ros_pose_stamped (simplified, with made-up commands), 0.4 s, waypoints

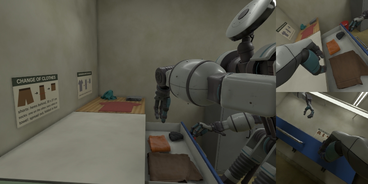R 242 -300 761, 76 24 -61, 58 18 79, 0, tips 20 54 151, 33 62 154, 6 63 153. L 544 103 1035, 0 1 -100, -20 98 0, 35, tips 22 -30 153, 30 -85 155, 6 -85 155. Base. Camera 627 878 1291, 6 -99 -16, -100 -6 2
right_pose: {position: {x: 0.2422, y: -0.2996, z: 0.7607}, orientation: {x: 0.531, y: 0.723, z: 0.357, w: 0.261}}
right_gripper: {position: 0.0000}
right_thumb: {thumb_x: 0.0204, thumb_y: 0.0541, thumb_z: 0.1509}
right_index: {index_x: 0.0334, index_y: 0.0620, index_z: 0.1538}
right_middle: {middle_x: 0.0058, middle_y: 0.0627, middle_z: 0.1528}
left_pose: {position: {x: 0.5436, y: 0.1032, z: 1.0346}, orientation: {x: -0.103, y: 0.995, z: 0.003, w: 0.001}}
left_gripper: {position: 0.0347}
left_thumb: {thumb_x: 0.0215, thumb_y: -0.0304, thumb_z: 0.1531}
left_index: {index_x: 0.0298, index_y: -0.0855, index_z: 0.1546}
left_middle: {middle_x: 0.0058, middle_y: -0.0855, middle_z: 0.1546}
base: {forward: 0.0000, left: 0.0000, turn_left: 0.000}

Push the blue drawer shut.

right_pose: {position: {x: 0.2463, y: -0.2991, z: 0.7548}, orientation: {x: 0.530, y: 0.724, z: 0.357, w: 0.261}}
right_thumb: {thumb_x: 0.0200, thumb_y: 0.0505, thumb_z: 0.1520}
right_index: {index_x: 0.0307, index_y: 0.0649, index_z: 0.1545}
right_middle: {middle_x: 0.0058, middle_y: 0.0649, middle_z: 0.1541}
left_pose: {position: {x: 0.5435, y: 0.1036, z: 1.0341}, orientation: {x: -0.103, y: 0.995, z: 0.002, w: 0.000}}
left_thumb: {thumb_x: 0.0216, thumb_y: -0.0304, thumb_z: 0.1531}
left_index: {index_x: 0.0299, index_y: -0.0857, index_z: 0.1546}
left_middle: {middle_x: 0.0058, middle_y: -0.0854, middle_z: 0.1547}
base: {forward: -0.0001, left: 0.0000, turn_left: 0.000}
